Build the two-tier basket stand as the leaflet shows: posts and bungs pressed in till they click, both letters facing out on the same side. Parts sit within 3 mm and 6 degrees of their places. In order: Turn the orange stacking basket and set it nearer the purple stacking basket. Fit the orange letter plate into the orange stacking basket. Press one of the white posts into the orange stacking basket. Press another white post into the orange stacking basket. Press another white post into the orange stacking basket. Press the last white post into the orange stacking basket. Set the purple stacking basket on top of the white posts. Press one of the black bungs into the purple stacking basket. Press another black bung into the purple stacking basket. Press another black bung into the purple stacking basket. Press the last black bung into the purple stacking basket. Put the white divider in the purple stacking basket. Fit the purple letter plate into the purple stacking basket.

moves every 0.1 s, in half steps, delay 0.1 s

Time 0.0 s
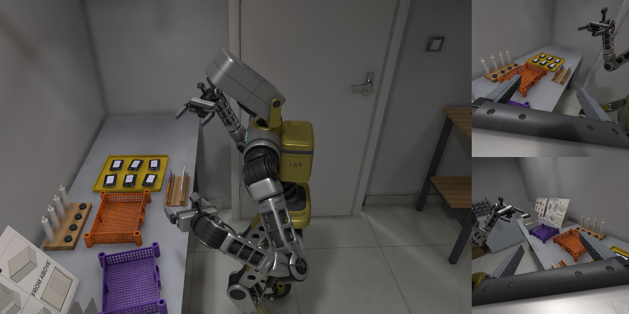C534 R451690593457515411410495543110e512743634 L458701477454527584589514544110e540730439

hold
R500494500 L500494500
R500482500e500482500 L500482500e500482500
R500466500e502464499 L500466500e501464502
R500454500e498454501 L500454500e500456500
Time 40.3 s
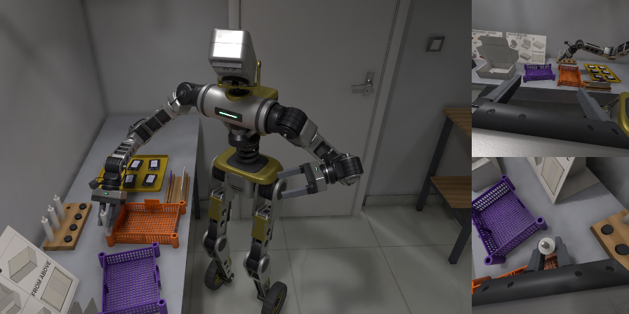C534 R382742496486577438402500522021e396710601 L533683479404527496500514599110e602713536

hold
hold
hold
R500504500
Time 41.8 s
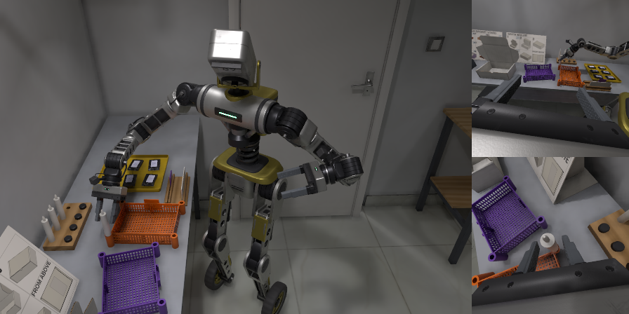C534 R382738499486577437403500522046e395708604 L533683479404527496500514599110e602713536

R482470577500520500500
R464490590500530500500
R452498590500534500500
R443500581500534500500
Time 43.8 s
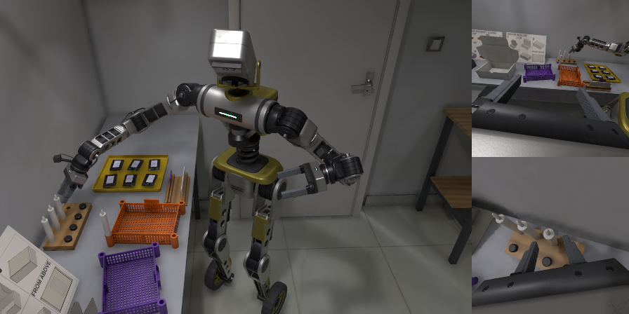C534 R330741530446577466447500585049e393702614 L533683479404527496500514599110e602713536

R475546483
R477540485
R486522491
hold
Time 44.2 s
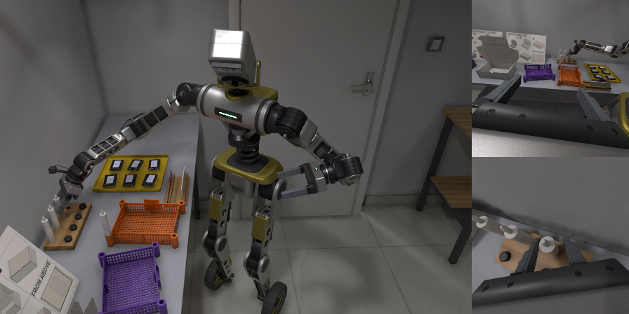C534 R325750527446577466447500585049e394706607 L533683479404527496500514599110e602713536

hold
R501500502500502500460
R500502500500502500460
R500500500500500500472
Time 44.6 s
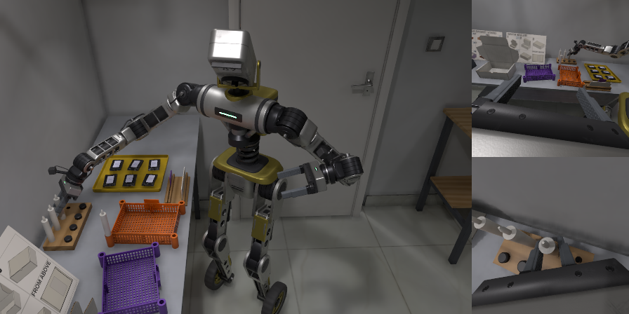C534 R325750527445576466447500585021e394706606 L533683479404527496500514599110e602713536

hold
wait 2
R500476500
R503450500500498500500
R519436496500488500500 L500500500
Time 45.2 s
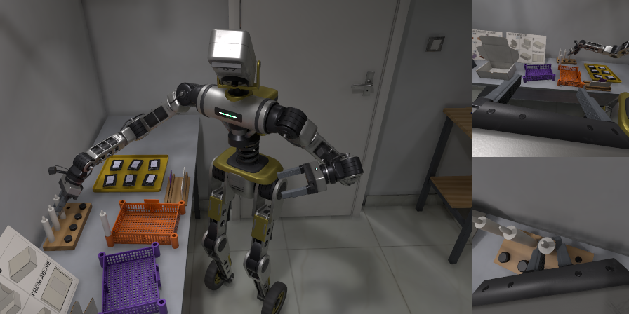C534 R325748527445576466447500585021e393706607 L533683479404527496500514599110e602713536

R540436493500478500500
R556448492500470500500
R569462489500466500500
R578478488500464500500
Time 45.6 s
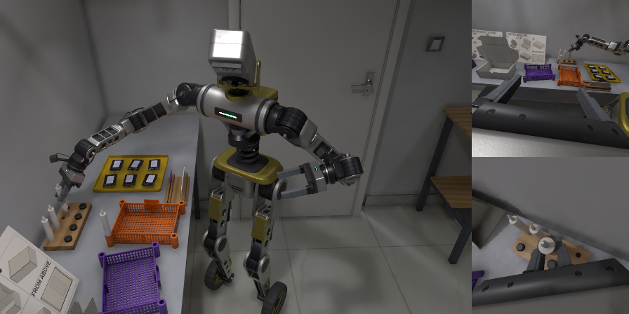C534 R333735526451576458435500576021e391700613 L533683479404527496500514599110e602713536

R581486488500464500500
R582494487500464500500
R585498487500464500500
R586500489500464500500
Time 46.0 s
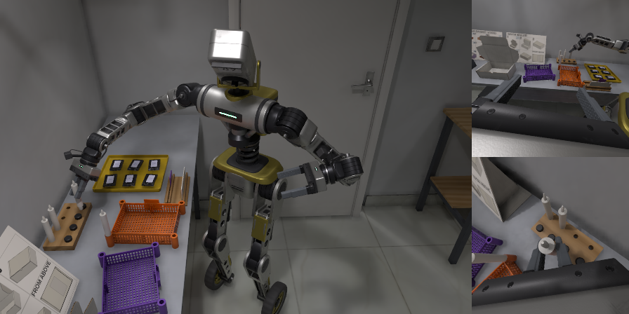C534 R350731523463576446417499556021e391696621 L532683479404527496500514599110e602713536

R586500489500464497500
R586500489500464497500
R588500488500464500500
R587500491500464500500
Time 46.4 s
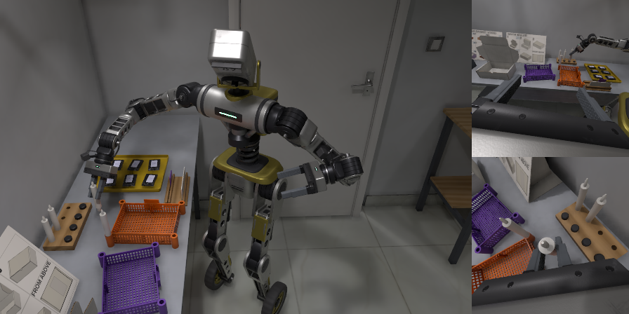C534 R369731521480576439405500531021e391693626 L532683479404527496500514599110e602713536

R587500491500464500500
R587502491500464500500
R587502491500464500500
R587500491500464500500
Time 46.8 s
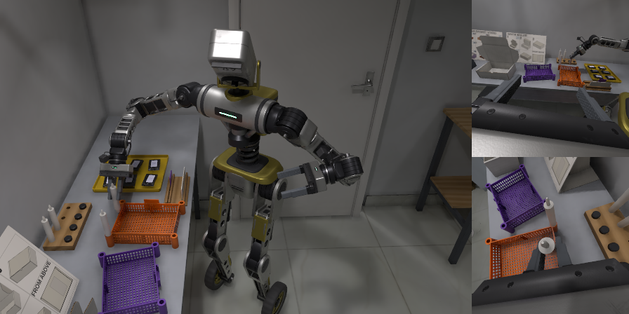C534 R389731519497576436400499504021e392693626 L532683479404527496500514599110e602713536

R587500491500464500500
R586500492500464500500
R587500493500466500500
R587500493502466499500
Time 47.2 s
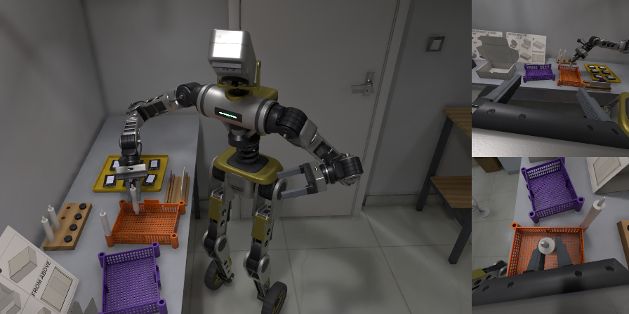C534 R408731517514576437403499477021e392696623 L532683479404527496500514599110e602713536

R584498493502464499500
R575500495500468500500
R564500496499474498500
R536500498500486500500
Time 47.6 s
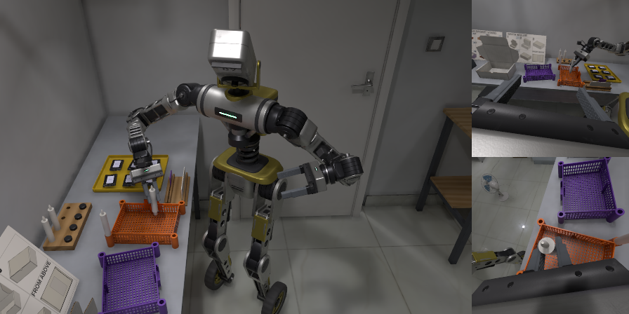C534 R426731515530577443412499453021e393702616 L532683479404527496500514599110e602713536

R512500499500496500500
hold
hold
R510502483
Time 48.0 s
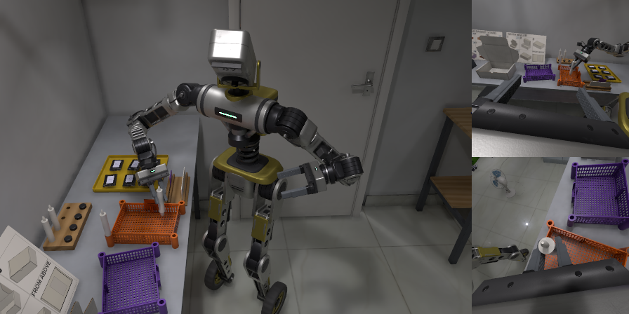C534 R431731515534576445415499447021e393704613 L532683479404527496500514599110e602713536

R523504463
R531506448
R534508441
R537508438
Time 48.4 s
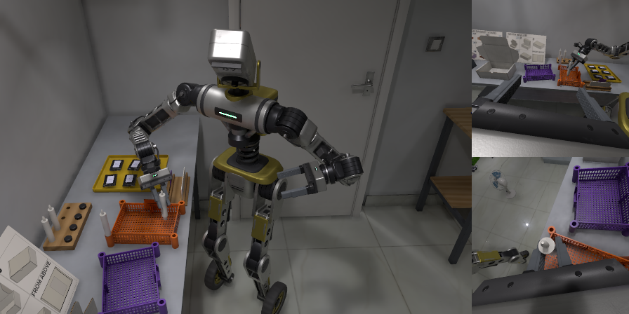C534 R436732508534577445415500447021e396709605 L532683479404527496500514599110e602713536

R536508441500500500500
R529516454
R519524471499500498500
R508526487499500498500
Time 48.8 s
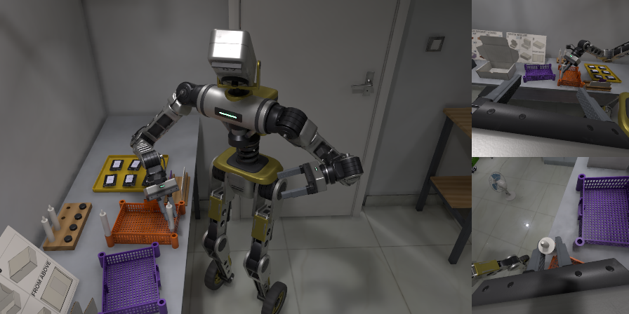C534 R443735496534577446415500447021e401714590 L533683479404527496500514599110e602713536

R502524499
R501514502
hold
R500500500
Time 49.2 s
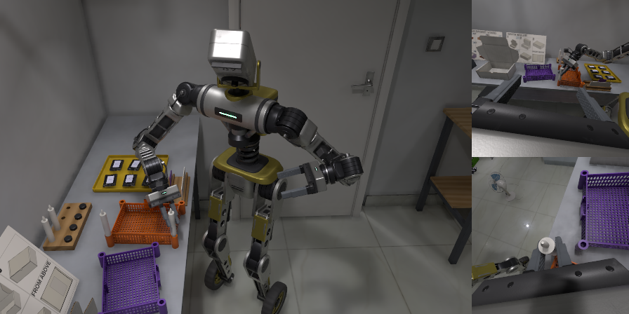C534 R444740494534576445415500447021e403716590 L532683479404527496500514599110e602713536

hold
R500502500
R500510500
R500520500
R500520500
R498516501
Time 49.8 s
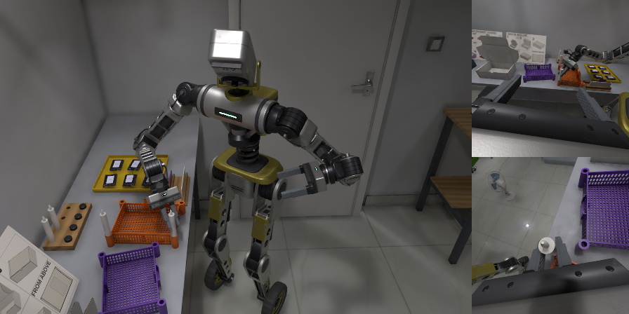C534 R444742494534576445415500447021e403717591 L533683479404527496500514599110e602713536

R498516501
hold
R498504501
R498492501
R498490501
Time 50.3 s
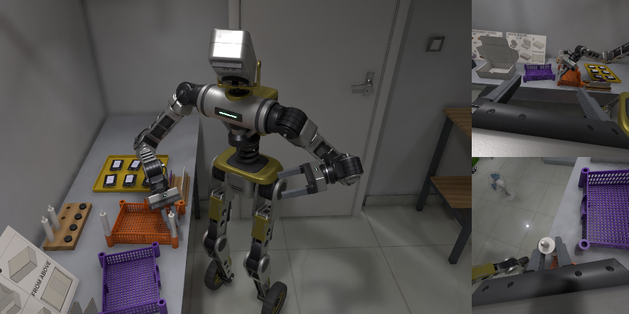C534 R444742494535576445415500447021e403717591 L533683479404527496500514599110e602713536

hold
R500496500
hold
hold
R500504500
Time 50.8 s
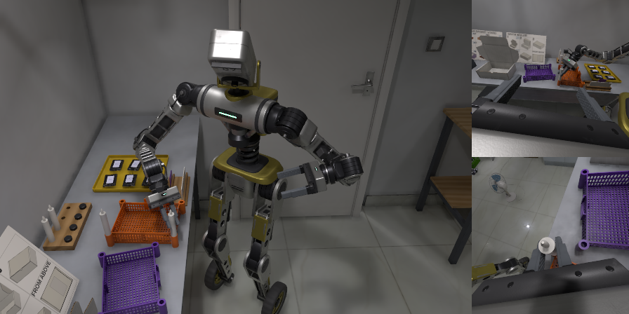C534 R444741494535576445415501447021e403716591 L532683479404527496500514599110e602713536

R500510500501500502525
hold
hold
hold
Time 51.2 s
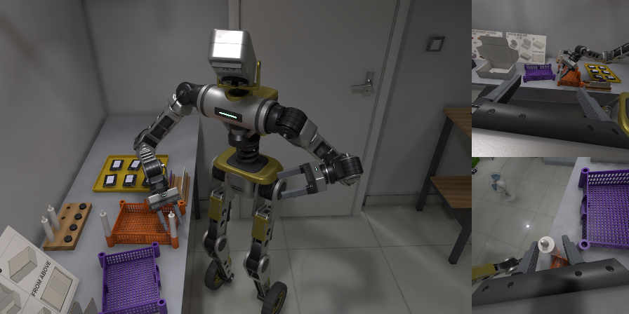C534 R444742494535576445415501447046e403717591 L533683479404527496500514599110e602713536

hold
hold
R491480514
R480460530
R466450542500506500500
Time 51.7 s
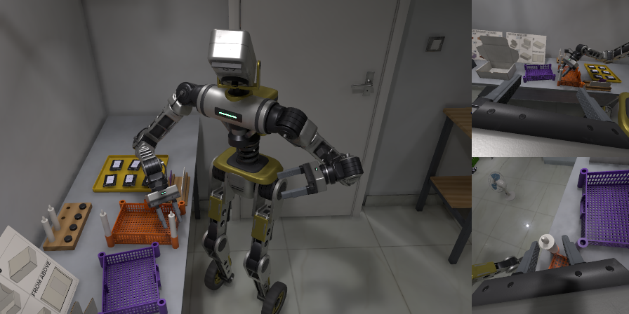C534 R443739496534576445415500447046e402716592 L533683479404527496500514599110e602713536

R453452547500514500500
R437472549500524500500
R427492546502532499503
R423500544502536499500
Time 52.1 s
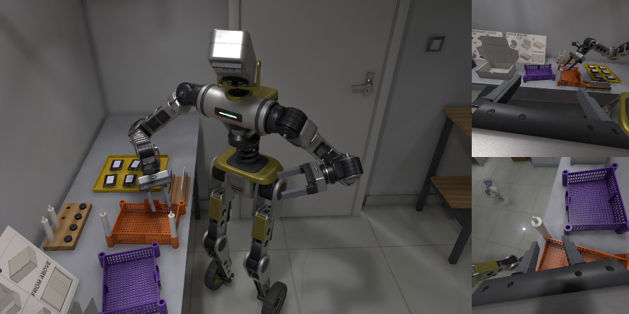C534 R431731507526576441409500459047e396710603 L533683479404527496500514599110e602713536

R420500543500536500500
R418500540500536500500
R418502537500536500500
R418502533501536502500
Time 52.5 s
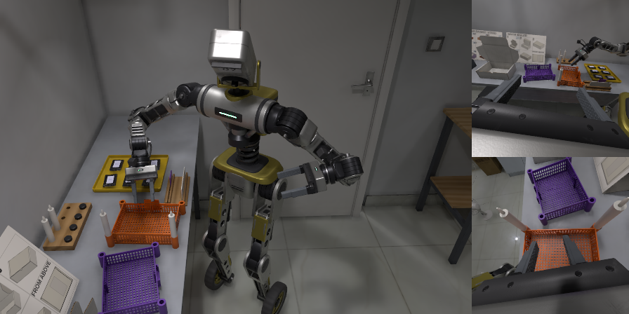C534 R413731516510576436401501486049e394701619 L533683479404527496500514599110e602713536

R414500528501536502500
R412500525500538500500
R409500522500538500500
R410502516500536500500
